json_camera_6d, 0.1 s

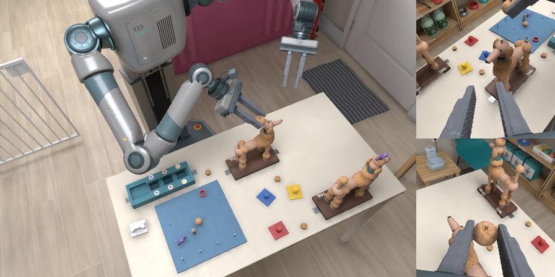R 177 -64 1087, 78 52 36, -31 81 -50, 36. L 307 -200 1179, -15 97 21, -96 -20 21, 32. Base. Camera 2018, -8 -54 -84
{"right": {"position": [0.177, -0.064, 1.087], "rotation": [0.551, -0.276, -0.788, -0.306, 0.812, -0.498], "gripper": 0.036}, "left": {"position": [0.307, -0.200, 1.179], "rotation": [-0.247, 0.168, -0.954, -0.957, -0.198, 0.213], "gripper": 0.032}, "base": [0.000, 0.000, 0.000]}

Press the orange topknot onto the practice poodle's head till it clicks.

{"right": {"position": [0.211, -0.089, 1.103], "rotation": [0.552, -0.291, -0.781, -0.271, 0.824, -0.498], "gripper": 0.026}, "left": {"position": [0.307, -0.200, 1.179], "rotation": [-0.247, 0.167, -0.955, -0.957, -0.199, 0.213], "gripper": 0.032}, "base": [0.000, 0.000, 0.000]}
